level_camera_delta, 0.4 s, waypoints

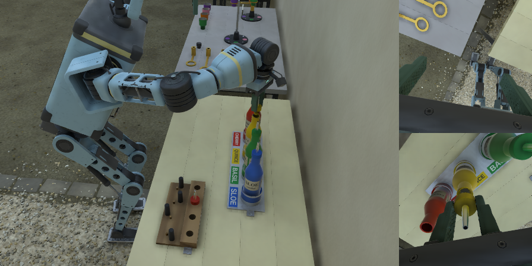R 207 694 1022, 0 100 -1, -60 -1 -80, 30. L -18 566 1651, 0 100 0, 6 0 -100, 110. Base. Camera 945, 0 63 78, 100 -1 0

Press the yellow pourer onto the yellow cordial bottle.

R499527501500500500470 L500500500 B500500500
